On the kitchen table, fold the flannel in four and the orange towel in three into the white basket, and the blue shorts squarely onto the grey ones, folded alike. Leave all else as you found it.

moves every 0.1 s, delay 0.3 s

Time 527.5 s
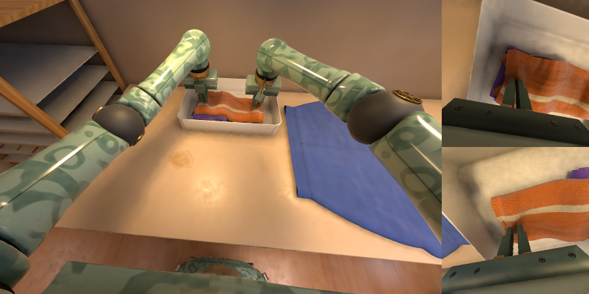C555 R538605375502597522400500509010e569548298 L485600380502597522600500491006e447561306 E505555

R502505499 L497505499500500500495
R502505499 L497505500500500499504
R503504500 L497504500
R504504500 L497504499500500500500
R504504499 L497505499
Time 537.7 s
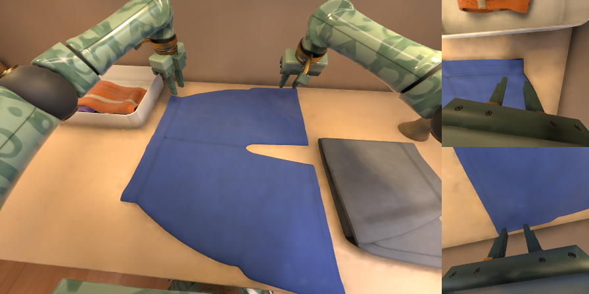C555 R561581372504593537400500509034e594539289 L464581368499600505539495592034e423541307 E505555

R514509516 L490510505498488499500
R515514517502500500500 L491516504498491500500
R512515515502500500500 L493518503499494500500
R509513510 L495514502500496500500
R505506504 L497507501500497500500
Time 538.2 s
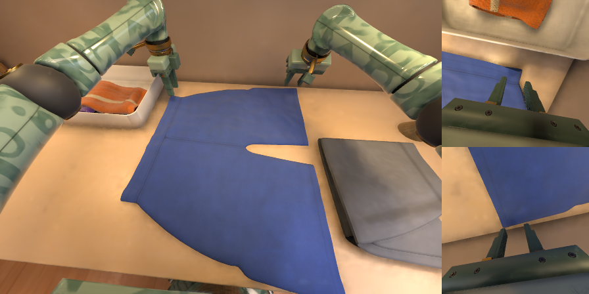C555 R569585381504592540400500510037e591541290 L458585372500600501515499599037e425541307 E505555

R502501501 L499502500
hold
hold
R499499500 L501499495
R499500501 L503500490
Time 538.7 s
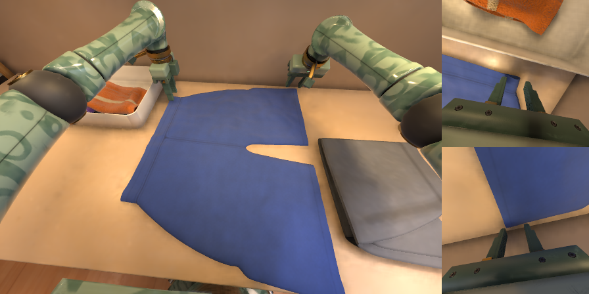C555 R572590384504591541400500509037e587543291 L457590373500600500509500600037e426544307 E505555

R498501501 L503501489
R498503501 L502502491
R499505500 L501505494
R499506499 L501507497
L501504498
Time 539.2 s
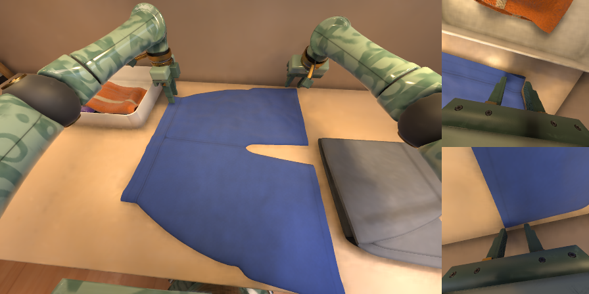C555 R571590385504591541400500509037e586543292 L458591369500600501509499600037e422545306 E505555

hold
hold
hold
R500500500 L500500500
R500501500 L500501500
R500503499 L500502499
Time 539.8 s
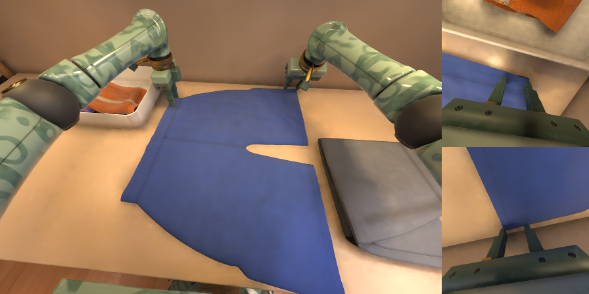C555 R571592385504591542400500509037e586544292 L458593368500600500509500600037e421547306 E505555

R500504499 L500503499
R500503499 L500504499500500500497
R500503500 L500504499500500500496
R500503500 L500504499
R500504500 L499504500500500500503
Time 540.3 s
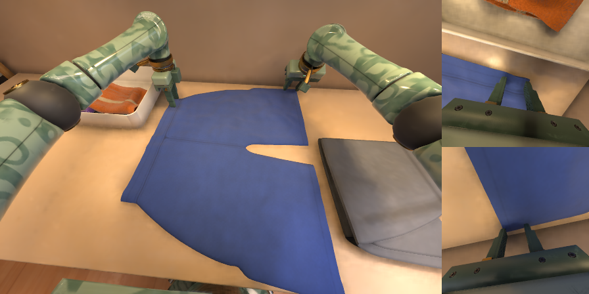C555 R571594385504591541400500509037e585545292 L458594368500600500509500600037e421547306 E505555

R500504500500500500497
R500504500500500500496
R500505500
R500504500500500500503
hold
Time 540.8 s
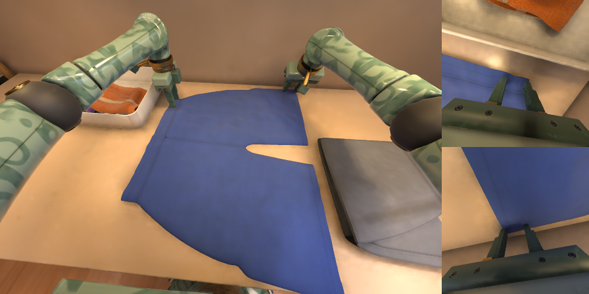C555 R571596386504591542400500509033e585546292 L458595369501600501509499600036e421548306 E505555

L500504499
hold
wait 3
R499504500500500501495 L500504499500500500494
L499504498
R498504500499500501490 L499504497500500501490
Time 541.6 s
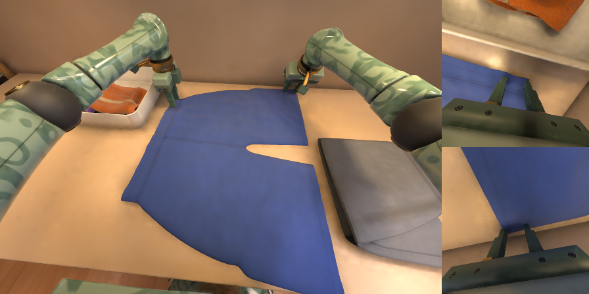C555 R571596386505591542400501509036e585546292 L458595369501600501509499600036e421548306 E505555

R497504500 L499504497
R496504500500500500496 L499504498499500500496
R496504500500500500500 L499505497
R496504500499500501495 L499504497500500500495
R496504500499500501500 L499504496
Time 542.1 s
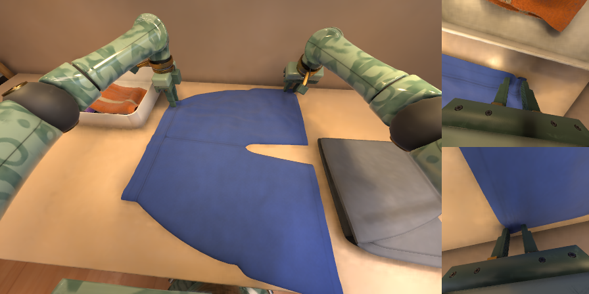C555 R571596386504591542400500510021e585546292 L458595368500600501509499600021e420548306 E505555

R497504501500500500494 L499505497500500500495
R496504500 L499504497
R496504500499500501494 L499504497499500500494
R497504500499500501494 L499505497499500500494
R498504500500500500495 L499505498
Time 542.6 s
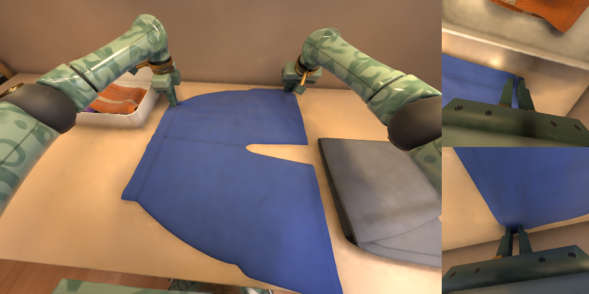C555 R569596386505590542400501510012e584546292 L458595366501600501509499600012e418548305 E505555

hold
hold
R499505500
L499504499
hold
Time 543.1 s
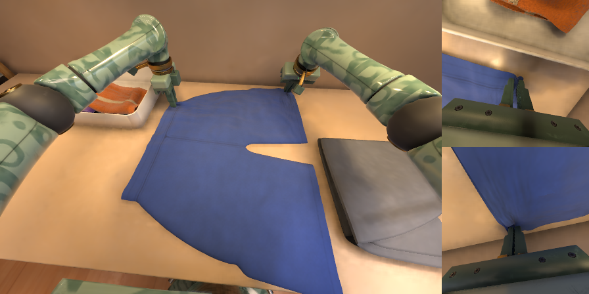C555 R568596386505590543400500510002e584546293 L458595366501600501509499600009e417548305 E505555

R499504500
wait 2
R499500500 L499502499500500501500
R499496499 L499499499
R499489498 L499495498
R499482497501500501500 L499491498501500500500
R499480496502500500500 L499488497502500500500
R499481495503500500500 L499488497503500500500
R499482494 L499490497503500500500
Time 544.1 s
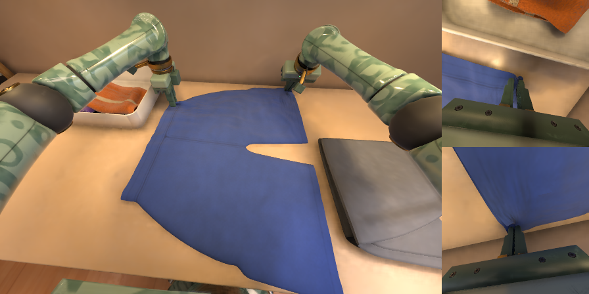C555 R568594385504591542400500510002e585545292 L458594365500600501510499600009e417548304 E505555

R500482493502500500500 L499490497503500500500
R499482493503500500500 L499490497503500500500
R499483492 L499491496503500500500
R500486493502500500500 L499494496503500500500
R499490494 L499496497
